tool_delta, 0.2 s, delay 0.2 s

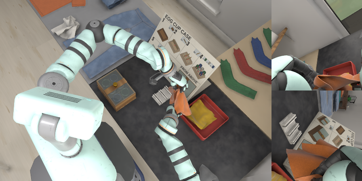R 204 1045 383, 69 70 18, -28 3 96, 0, tips 11 34 106, 17 41 105, 3 42 106. L 178 910 442, 3 100 -2, -95 4 32, 0, tips 13 -37 102, 19 -49 105, 4 -50 105. Base. Camera 1228, 0 90 43, 100 0 0

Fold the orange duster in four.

R487477502496513490501t504523491i500486494m501492496 L502495504499499504499t501489496i499508497m500504499 B500500500
